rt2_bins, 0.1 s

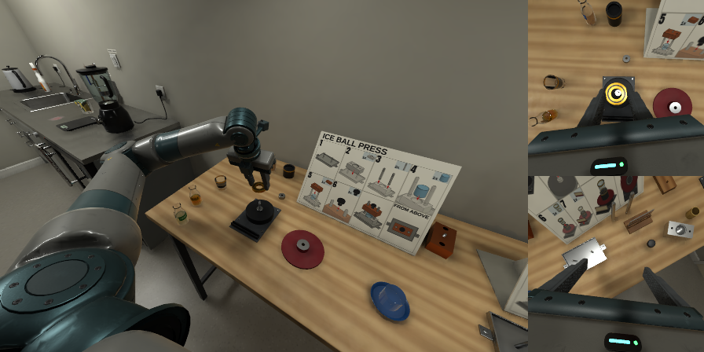R 427 -505 212, 28 -20 -94, -59 -81 0, 128. L 542 337 153, 35 6 -94, 16 -99 0, 47. Base. Head 33 38. Camera 126 46 579, 66 43 -61, 54 -84 0

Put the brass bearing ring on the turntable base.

0 128 128 128 128 128 128 0 128 128 119 128 128 128 176 128 128 128 128 128
